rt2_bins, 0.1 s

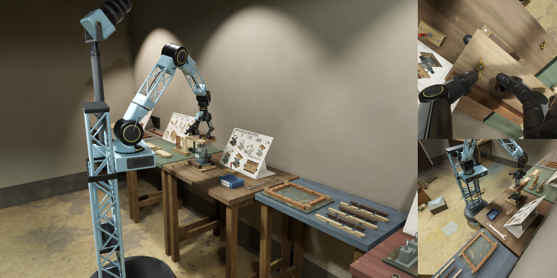R 626 313 1092, -1 0 -100, -75 67 0, 31, tips 0 -28 176, 30 124 157, 0 26 178, -30 124 157. Base. Camera -163 -1633 1564, 38 89 -23, 92 -39 -1

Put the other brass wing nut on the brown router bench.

0 130 126 128 131 130 128 202 128 128 128 128 128 128 128 128 128 128 128 128 128 128 128
